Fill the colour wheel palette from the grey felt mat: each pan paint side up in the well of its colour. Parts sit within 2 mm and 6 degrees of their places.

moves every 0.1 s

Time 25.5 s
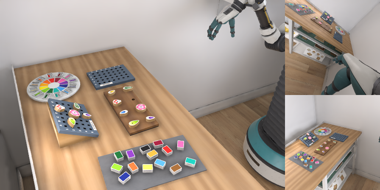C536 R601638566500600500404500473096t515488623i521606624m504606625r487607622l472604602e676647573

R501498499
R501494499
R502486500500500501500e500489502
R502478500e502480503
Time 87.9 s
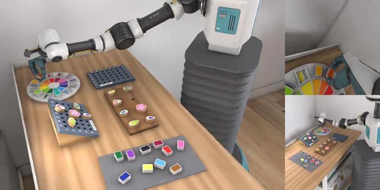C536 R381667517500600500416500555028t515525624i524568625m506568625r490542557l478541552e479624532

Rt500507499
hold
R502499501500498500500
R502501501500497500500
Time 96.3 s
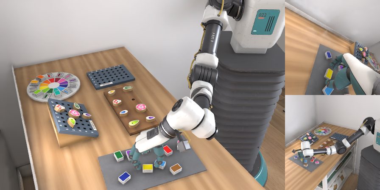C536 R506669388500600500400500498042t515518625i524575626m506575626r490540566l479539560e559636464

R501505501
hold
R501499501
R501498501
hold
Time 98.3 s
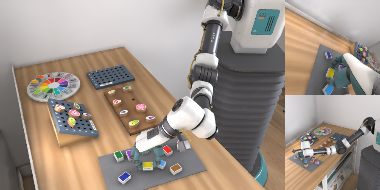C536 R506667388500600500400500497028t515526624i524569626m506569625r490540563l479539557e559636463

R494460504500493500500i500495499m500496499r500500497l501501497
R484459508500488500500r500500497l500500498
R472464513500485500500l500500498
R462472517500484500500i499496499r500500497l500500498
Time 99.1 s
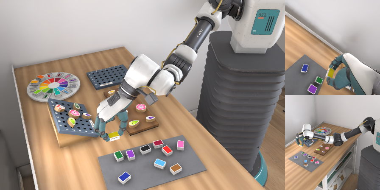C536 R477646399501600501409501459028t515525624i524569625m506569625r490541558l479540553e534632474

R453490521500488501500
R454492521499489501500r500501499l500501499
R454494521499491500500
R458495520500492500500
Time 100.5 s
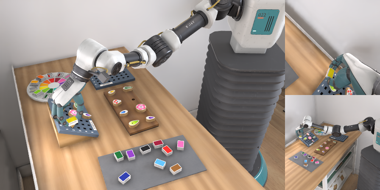C536 R445643412500600500420500440028t515525624i524569625m506569625r490542557l478542552e516618484

B501496491
B502489477
R500499502 B504482461
B505475448
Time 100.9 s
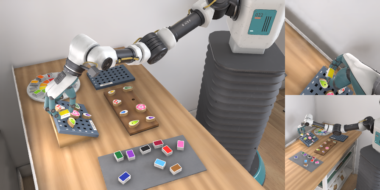C536 R433643423500600500416500446028t515525624i524569625m506569625r490542557l478542552e508618491

Rt499508498r500501499 B506470438
B505468433
B505469433
B505471438
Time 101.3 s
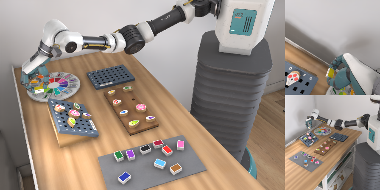C536 R400644462501600500407501463028t514525624i524568625m506569625r490542557l478542552e488618514

B504476447
B503482460
Rt501508499l500500499 B503488475
B501495490
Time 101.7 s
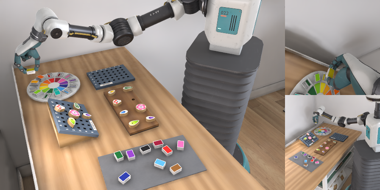C536 R384643490500600500403500476028t514525624i524568625m506569625r490542557l478542552e478618530

hold
hold
Rt501507498i500496499
Rt501506499m500497500r500500501l501500501
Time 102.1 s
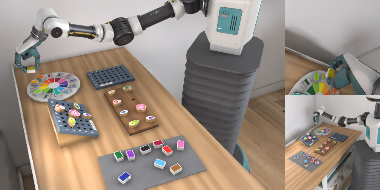C536 R385643490500600500403500476028t514525624i524568625m506569625r490542556l478542551e478618531

Rt501505499i500497499
Rr500500502l501499502
hold
Rm500498499r500499501
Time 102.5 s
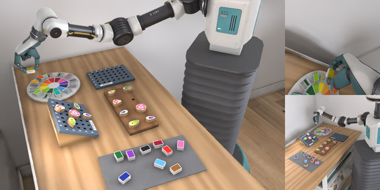C536 R384643491500600500403500476028t515525624i524568625m506569626r490542558l479541553e478618530

hold
Rr500499501l500500501
R499500503500498500500t501506499
R496502507500495500500m500497499
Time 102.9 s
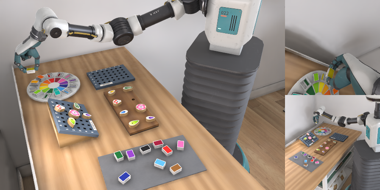C536 R384644491500600500403500475029t515525624i524568625m506569626r490541559l478541554e478618530

R493511509500492500500t501507499r500501500
R492522510500489501500l500500499
R494531508499489501500r500501499
R497533506499491501500
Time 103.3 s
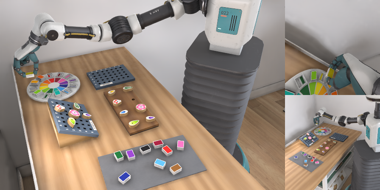C536 R380653494500600500408500461028t515525625i524568625m506569625r490542559l478541553e477617532

R500529503500495500500t501506499
R502524501500498500500
R503517500l501500501
R503511501t500505499m500498499r500499501
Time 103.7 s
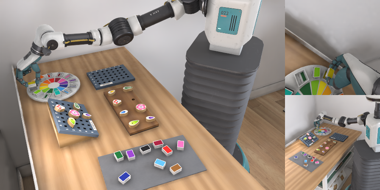C536 R380663495500600500410500457028t515525625i524568625m506569625r490542559l478541553e478619531

R503506501
R502502501
Rt501506499
hold
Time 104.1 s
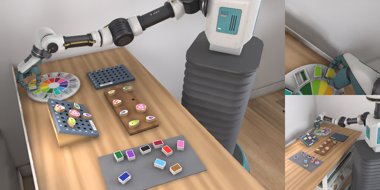C536 R379667495500600500410500457029t515525625i524568625m506569625r490541560l479540554e478619530

Rt501507499m500497500r499501499
Rl500500499
hold
hold
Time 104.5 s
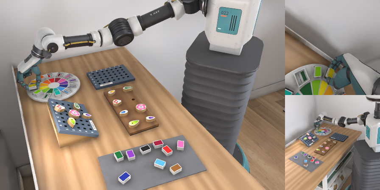C536 R379667495500600500410500457028t516525625i524569625m506569626r490542559l478541553e478619530

Rt500505499i500497500m500498499
Rt500504499i500498500r500499501l500500501
R505498501r500499502
Rt500503499l501499502
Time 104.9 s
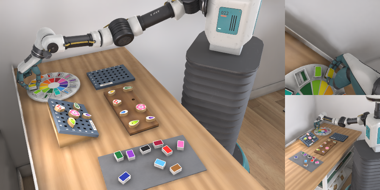C536 R380667495500600500410500457029t515525625i524569625m506569626r490541560l478540554e478619530

Rm500499499r500500502l501499502
hold
R503497501t500506499m500498499
Rt500508498i499496499m500496499r500500499l500501499
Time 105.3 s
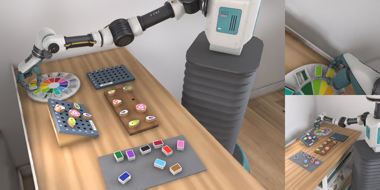C536 R380667495500600500410500457029t515525624i524569625m506569625r490541561l479539556e478620531

Rt501509498r500500497l500501498
R502499502500498500500
R501501503r500501497l501501498
R501501502i499495499l500501498
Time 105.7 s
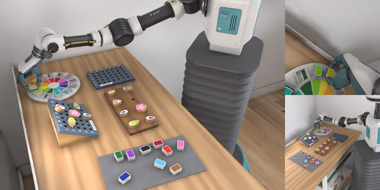C536 R380667495500600500410500456028t515525624i524569625m506569625r490541559l478540554e478619530

R503501501500499501500r500501498l500501498
R503500500
R503500501
hold
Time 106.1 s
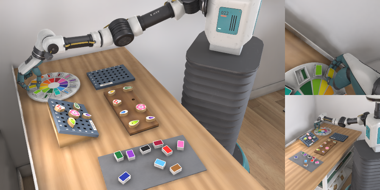C536 R379669495500600500411500455028t515525624i524568625m506569625r490542557l478542552e478619530

hold
hold
Ri500496499r500501499
Rt500504500i500498500m500498500
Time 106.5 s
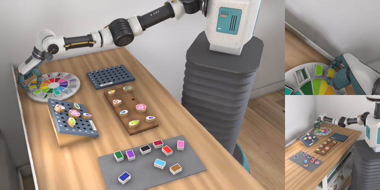C536 R380669495500600500411500455028t516525624i524568625m506569625r490543556l478542552e478619530

Rt500499500i500501500m500501500r500499500
Rt500498500i500502500m500502500r500499501
Rt500496500i500504500m500505500
Rt500496500i500505500m500505500
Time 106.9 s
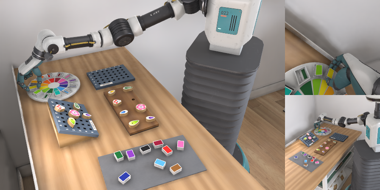C536 R380669495500600500411500455034t515522624i524572625m507572625r490542557l478542552e478619530

Rr500500501l500499501
Rt500498500r500498503l500498504
Rr500498506l500499504
R503491501t500499500l501500502
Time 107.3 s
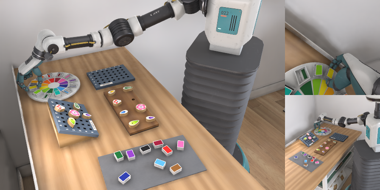C536 R380669495500600500411500455040t515520624i524575625m507575625r490540561l478540555e478619530

R503480501r500500504l501499503
R504471500500497500500r500501503l501499503
R507467498500492500500r500500502l501499503
R512470492500486500500r500500502l500500502
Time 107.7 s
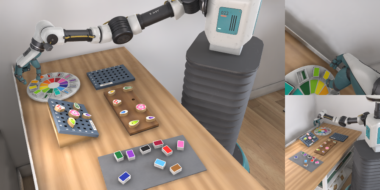C536 R381658494500600500415500448040t515519624i524575625m507575625r490540565l479539558e477618533

R519476486500483500500
R525481479500481500500l500500501
R529485476500481499500
R532486472500481499500
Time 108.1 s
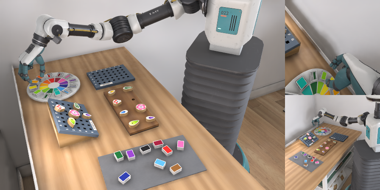C536 R391651485500600501432500427040t515519624i524575625m507575625r490540566l479539559e477619538

R536487469499481500500
R539488466499481500500
R540490465500481499500
R541491463500482499500
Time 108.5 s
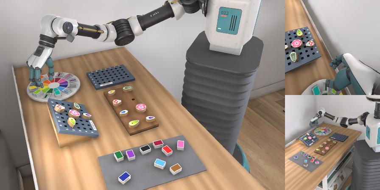C536 R407647471500600500454500411040t515519624i524575625m507575625r490540566l479539559e479622537

R542492462499483499500
R542492462499484500500
R542493463500485500500
R541494463500486500500
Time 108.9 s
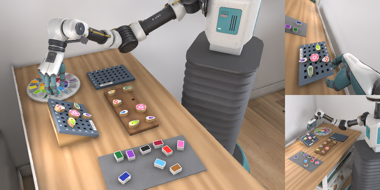C536 R425645455500600500476500403040t515519624i524575625m507575625r490540566l479539559e482627529

R541495463500486500500
R541495463500487500500
R542495463500488499500
R542496463500489499500
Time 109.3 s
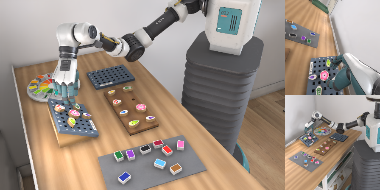C536 R442644439500600500494500400040t515519624i524575625m507575625r490540566l479539559e489631516

R540497464500490500500
R537497466500491500500
R533497471500492500500
R525497478499495500500
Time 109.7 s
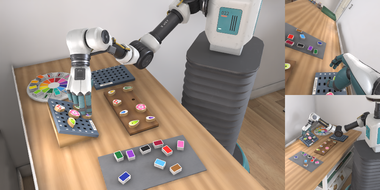C536 R457643426500600500507500400040t515519624i524575625m507575625r490540566l479539559e498632503

R518498486500497500500
R510498492500498500500
hold
hold
R501499501
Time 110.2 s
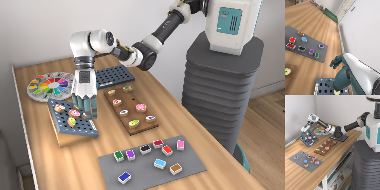C536 R460643423500600500510500400040t515519624i524575625m507575625r490540566l479539559e501632499

hold
hold
R500499501
hold
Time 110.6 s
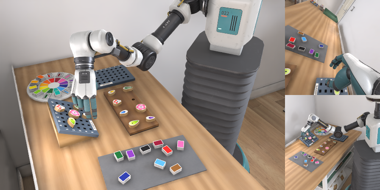C536 R460643423500600500509500400040t515519624i524575625m507575625r490540566l479539559e501632499

hold
hold
B500500505
B500499519
B500498536
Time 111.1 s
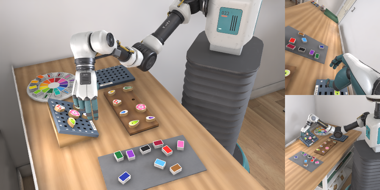C536 R461643422500600500511500401040t515519624i524575625m507575625r490540566l479539559e502632497

B500498547
B500498546
R502498500 B500498535
B500499516
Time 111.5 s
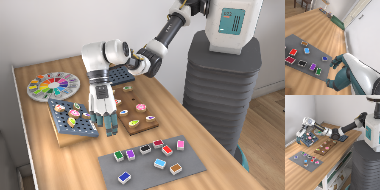C536 R477644403500600500525500403040t515519624i524575625m507575625r490540566l479539559e507632485

hold
hold
hold
hold
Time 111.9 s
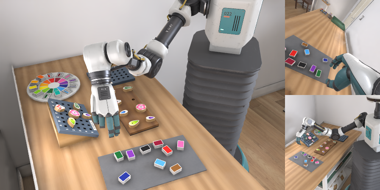C536 R478644403500600500525500403040t515519624i524575625m507575625r490540566l479539559e507632484

hold
hold
hold
R505501499500497500500t500498500i500501500m500501500
R509507496500493500500
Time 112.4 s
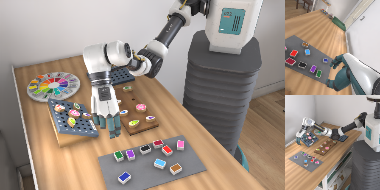C536 R478644403500600500526500404041t515519624i524575625m507575625r490540566l479539559e507632484

R511520495500488500500t500499500
R511532495500486501500
R507539497499489501500
R504539499499492500500
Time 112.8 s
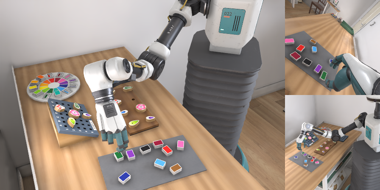C536 R482657400500600500542500409043t515518624i524576625m507576625r490540566l479539559e510634484

R502534501
R502527501
R502519500
R501512500
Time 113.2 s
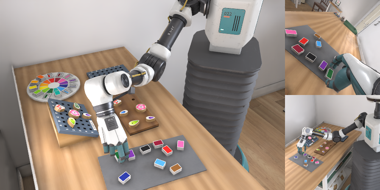C536 R482670400500600500546500411043t515518624i524576625m507576625r490540566l479539559e511637486

R501505501
R501501501
hold
R501498501
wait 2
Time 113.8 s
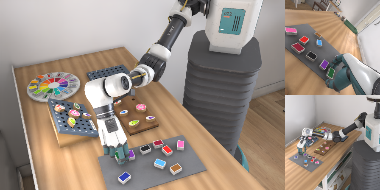C536 R482671400500600500545500411043t515518624i524576625m507576625r490540566l479539559e511638486

hold
hold
R501497500
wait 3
Rt500505500i500495500m500495500
hold
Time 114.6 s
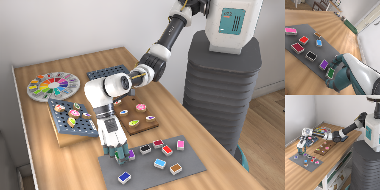C536 R482671400500600500545500411042t515518624i524575625m507576625r490540566l479539559e511637486

Rt500505500i500495500m500495500
R501498501t500504500i500496500m500496500
Ri500498500m500498500
Rt500508498i499495499m500496499r500500498l500500499
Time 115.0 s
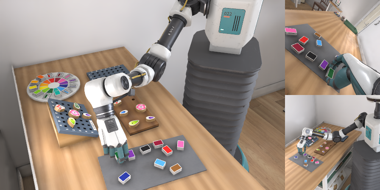C536 R482671400500600500545500411031t515524624i524569626m507569625r490540566l479539559e511637486

Rt501514497i499493499m499494498r500500497l501500497
Rm499493498
R501492501r500500497
R501482501t501510498m500494498r500500497l501500497
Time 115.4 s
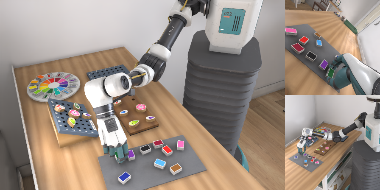C536 R482670400500600500545500411027t515526624i524568626m506568625r490540563l479539557e511637486

R501469501t500508498i500495498m500496498
R501457502500501500500t500506499i500496499m500497499r500500497
R494455509500503500500t500505499i500497499r500500497l500501498
R481461521500506500500r500501498
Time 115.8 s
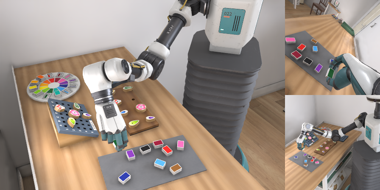C536 R481655401500600499544500410028t515525624i524568625m506568625r491540560l480539554e508634485

R470473533501508500500
R465482538501508500500r499502500l500501500
R463487539500507500500
R464490539500506500500
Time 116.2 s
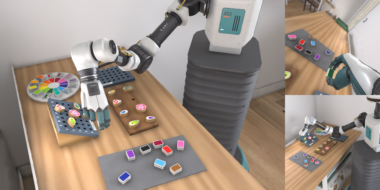C536 R466647416500600500533500406028t515525624i524568625m506568625r490542559l479541553e496633497

R464492539500506500500
R464493539500506500500
R464494539500506500500
R463495539500505500500
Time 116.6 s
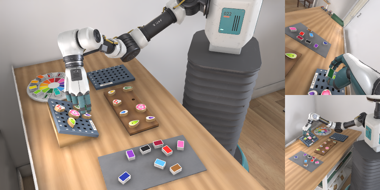C536 R450645432500600500525500403028t515525624i524568625m506568625r490542559l479541553e483628515

R463497540500505500500
R463497540500506500500
R464498540500506500500
R464499539500505500500
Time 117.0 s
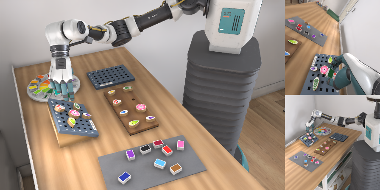C536 R434644448500600500517500401028t515525624i524568625m506568625r490542559l479541553e475618531

R464500539500505500500
R464501539500506500500
R464502540500506500500
R464503540500506501500
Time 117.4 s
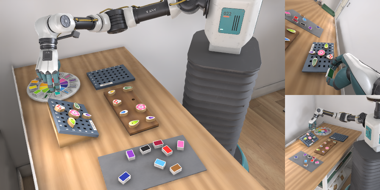C536 R419645462500600500510500401028t515525624i524568625m506568625r490542559l479541553e471609540

R465505539500507501500
R465508538500508501500
R470515534501507500500
R479525525501507500500
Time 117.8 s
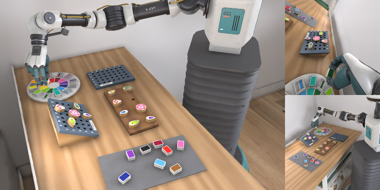C536 R401650479500600500498500400028t515525624i524568625m506568625r490542559l479541553e471607539

R490531514501505500500
R498530506
R502524501
R503517501500500501500
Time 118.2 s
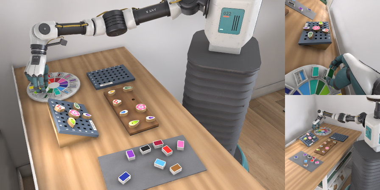C536 R398663483500600500494501400028t515525624i524568625m506568625r490542559l479541553e472610533

R504510501
hold
R504500501
hold
